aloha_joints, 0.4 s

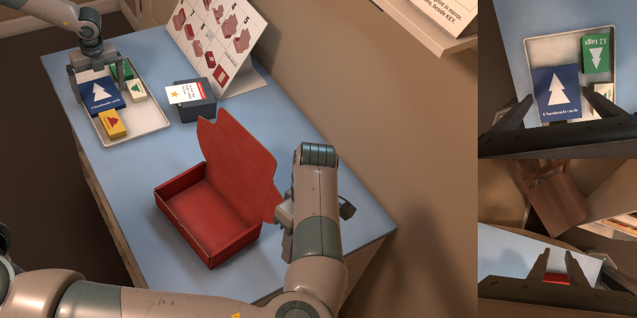R joints 102 54 -105 97 -86 93 -45, 595 -402 963, -9 -13 -99, -100 5 8, 39. L joints 95 54 -123 91 -87 61 -67, 607 428 790, -1 0 -100, 98 -21 -1, 128. Torso joints 691. Base. Camera 106 -643 1900, 47 42 -78, 74 -67 8
[1.662, 0.948, -2.148, 1.588, -1.518, 1.068, -1.176, 1.00, 1.780, 0.944, -1.838, 1.701, -1.504, 1.615, -0.790, 0.31, 0.691, 0.000, 0.000, 0.000]

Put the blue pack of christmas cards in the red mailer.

[1.659, 0.951, -2.148, 1.592, -1.526, 1.060, -1.173, 0.81, 1.780, 0.944, -1.838, 1.701, -1.504, 1.615, -0.790, 0.31, 0.691, 0.000, 0.000, 0.000]
